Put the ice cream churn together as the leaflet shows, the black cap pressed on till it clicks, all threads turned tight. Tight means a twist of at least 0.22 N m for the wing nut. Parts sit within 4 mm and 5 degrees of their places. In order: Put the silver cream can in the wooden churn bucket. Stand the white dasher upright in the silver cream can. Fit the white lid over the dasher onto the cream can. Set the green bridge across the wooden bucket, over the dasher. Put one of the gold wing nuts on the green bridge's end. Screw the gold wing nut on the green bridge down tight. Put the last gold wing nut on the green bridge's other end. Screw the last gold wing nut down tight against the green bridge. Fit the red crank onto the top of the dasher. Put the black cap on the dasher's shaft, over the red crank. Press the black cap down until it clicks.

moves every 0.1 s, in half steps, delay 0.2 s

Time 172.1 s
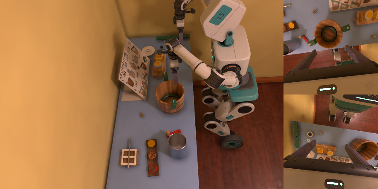C552 R517814600500600500494500400128e560762660 L501819519500600500506500600128e550766464

hold
R500496500 L500496500
R500486500e500486500 L500486500e500486500
R500472500e500470500 L500472500e500470500
R500460500e500460500 L500460500e500460500
R500452500e501458498 L500452500e499458502
R500448500e501458498 L500448500e501456503
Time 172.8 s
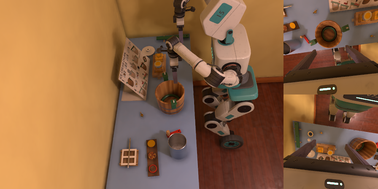C552 R517809600500600500494500400128e560758660 L501814519500600500506500600128e550763464

R500454500e500458500 L500454500e501458503
R501460498e500460500 L500460500e500460500
R500462500e500460500 L500462500e500460500
R500462500e500460500 L500460500e500460500
R500462500e500460500 L500460500e500460500
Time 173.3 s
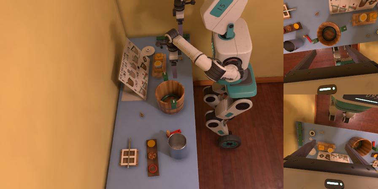C552 R517797600500600500494500400128e560747659 L501802519500600500506500600128e550752464

R500462500e500460500 L500462500e498460499
R500460500e499460502 L500462500e498460499
R500460500e499460502 L500460500e500460500
R500462500e500460500 L500462500e500460500
R500466500e500460500 L500466500e501460498
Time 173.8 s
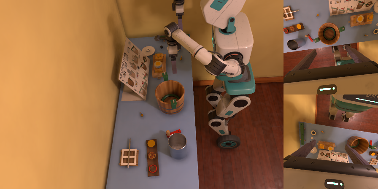C552 R517786600500600500494500400128e560736659 L501791519500600500506500600128e550741464

R500474500e501464503 L500474500e499464497
R500488500e499480502 Le499480497
L500498500
hold
hold
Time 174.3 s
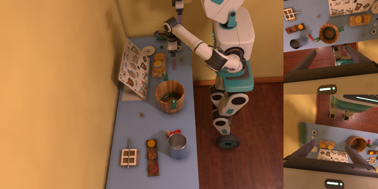C552 R517779600500600500494500400128e560727660 L501784519500600500506500600128e550731464

hold
R500498500 L496502478
L489508450
L484518420
L480524401e519538445
L480530387e523544440
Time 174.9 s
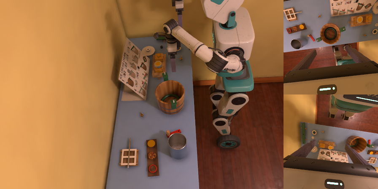C552 R517779600500600500494500400128e560727660 L500785514500600500506500600128e551734460

L481534381500500500500e519562436
L480538378500498500500
L481542377500494500500
L487544377498488499500
L491548379498482499500
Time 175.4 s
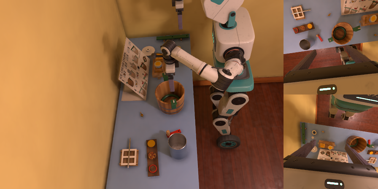C552 R517779600500600500494500400128e560727660 L495793484500600502505498600128e556748444

L493552380498478499500
L495558384498478499500
L498566387498476499500
L502574394498476499500
L504586403498476499500
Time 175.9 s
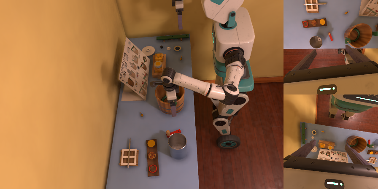C552 R517779600500600500494500400128e560727660 L493807451501600502489498599128e562763434

L504596415496474498500
L504602433496474500500e513552487
L505602453497478501500e514544489
L504586473499486502500e513528493
L501562489e504520496
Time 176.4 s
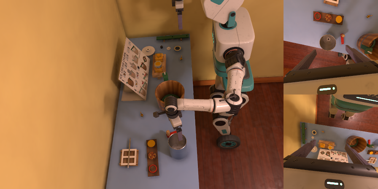C552 R517779600500600500494500400128e560727660 L494832427502600501466500594128e567777429

L501532498
L500510500
L499500502500500500500
hold
hold
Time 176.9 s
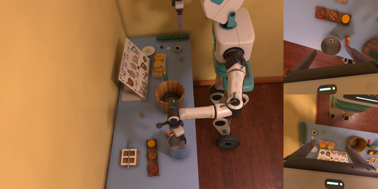C552 R517779600500600500494500400128e560727660 L495846423502600501460500592128e569782428

hold
L499528502
L498556504498500499500
L501572503
L501572503
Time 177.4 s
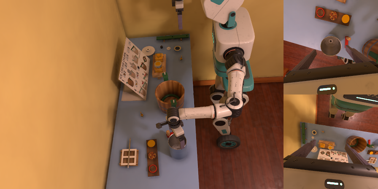C552 R517779600500600500494500400128e560727660 L495848424502600501460500592128e569782428

L502558501
L500538500
L500518500
hold
hold
